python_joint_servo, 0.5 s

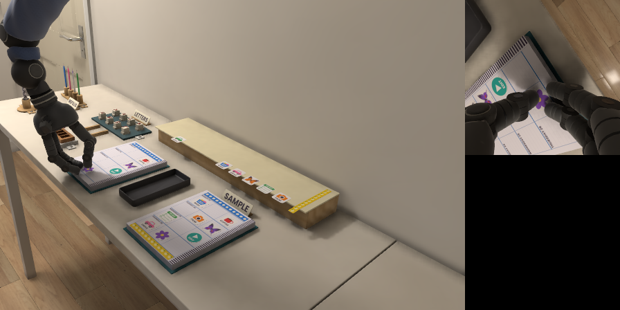R joints 102 5 -127 120 -71 -20 54, 609 -16 -12, 32 -20 -93, -80 47 -38, 7, tips 0 -16 177, 15 14 178, -15 14 178. Torso joints 788. Camera 380 -1062 530, 51 74 -44, 84 -55 5
arm.servo_j([1.779, 0.083, -2.218, 2.101, -1.247, -0.346, 0.949])
arm.gripper.move(0.007)
arm.move_thumb(0.000, -0.016, 0.177)
arm.move_index(0.015, 0.014, 0.178)
arm.move_middle(-0.015, 0.014, 0.178)
torso.move(0.788)

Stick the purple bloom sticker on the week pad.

arm.servo_j([1.763, 0.228, -2.156, 2.009, -1.130, -0.096, 0.785])
arm.gripper.move(0.008)
arm.move_index(0.015, 0.015, 0.178)
arm.move_middle(-0.015, 0.015, 0.178)
torso.move(0.787)
